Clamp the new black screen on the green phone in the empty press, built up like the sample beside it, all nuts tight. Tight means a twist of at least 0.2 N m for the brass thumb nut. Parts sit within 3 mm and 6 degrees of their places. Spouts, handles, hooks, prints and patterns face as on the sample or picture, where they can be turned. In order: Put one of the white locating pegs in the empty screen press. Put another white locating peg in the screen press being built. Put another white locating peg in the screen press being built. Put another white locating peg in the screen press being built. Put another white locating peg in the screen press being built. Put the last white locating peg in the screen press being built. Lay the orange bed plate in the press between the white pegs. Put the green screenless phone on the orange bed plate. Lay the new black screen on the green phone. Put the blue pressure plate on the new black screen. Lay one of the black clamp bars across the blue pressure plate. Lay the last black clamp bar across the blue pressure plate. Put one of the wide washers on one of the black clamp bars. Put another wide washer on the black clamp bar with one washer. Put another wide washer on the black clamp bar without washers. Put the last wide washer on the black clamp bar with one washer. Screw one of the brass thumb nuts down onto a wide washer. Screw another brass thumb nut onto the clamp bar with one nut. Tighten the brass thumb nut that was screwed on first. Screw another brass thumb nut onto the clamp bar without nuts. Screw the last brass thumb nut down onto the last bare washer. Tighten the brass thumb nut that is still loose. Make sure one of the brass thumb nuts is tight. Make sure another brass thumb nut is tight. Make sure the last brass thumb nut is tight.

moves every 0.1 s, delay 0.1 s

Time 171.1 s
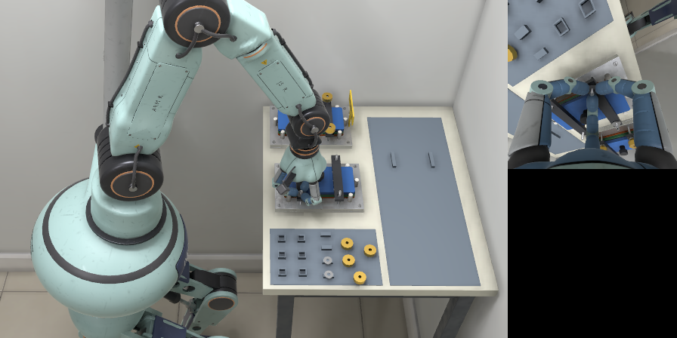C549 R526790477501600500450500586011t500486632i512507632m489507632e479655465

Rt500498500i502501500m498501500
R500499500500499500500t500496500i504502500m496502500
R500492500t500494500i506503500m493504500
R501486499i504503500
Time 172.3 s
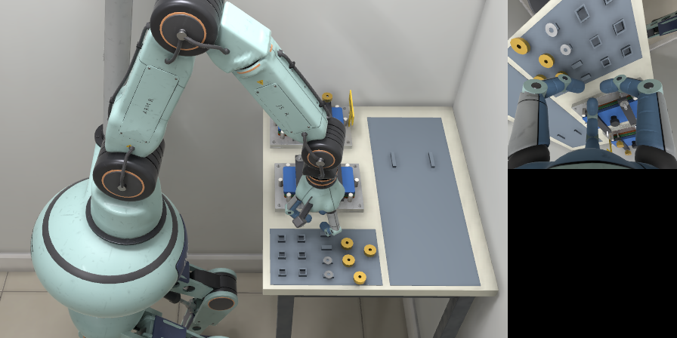C549 R535784453503600505449497586026t500479632i518510632m482511632e478655459

R509522474
R504521489
R501513498
R500505500500500499500
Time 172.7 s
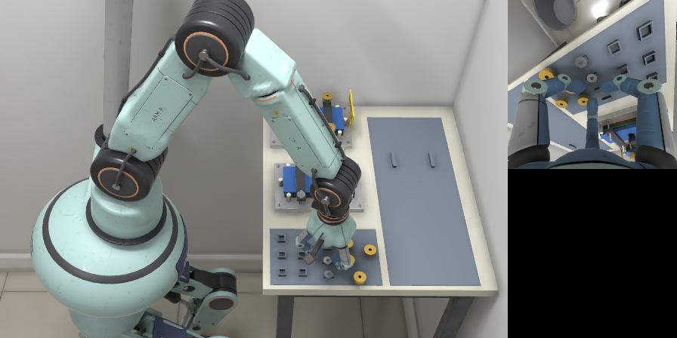C549 R539793441504600506450497586026t500479632i518510632m482511632e488660453

hold
hold
hold
hold
hold
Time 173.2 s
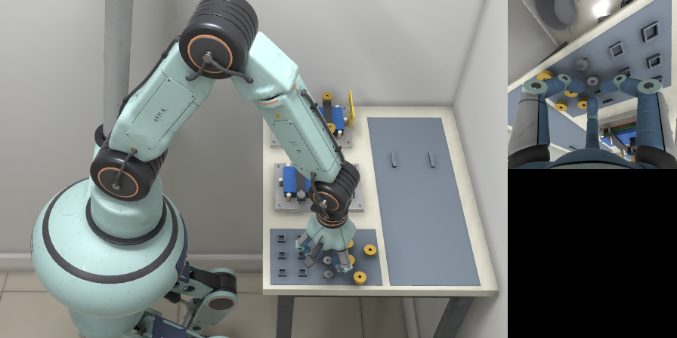C549 R539794441505600506450497586026t500479632i518510632m482511632e489660453

R499506499
R499512499
R500513499
R500511499
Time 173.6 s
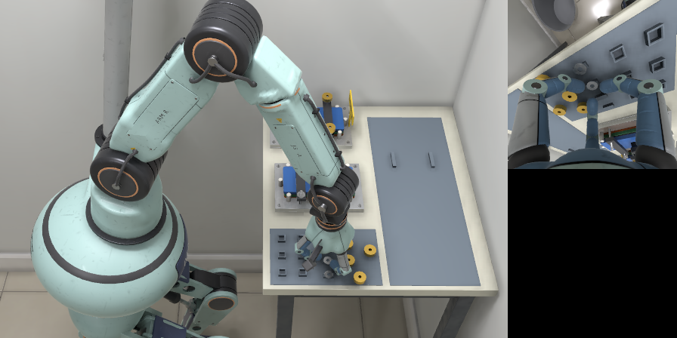C549 R539797441504600506450497586026t500479632i518510632m482511632e490661452

R500506500
R500502500
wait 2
Rt500505500i496498500m504498500
hold
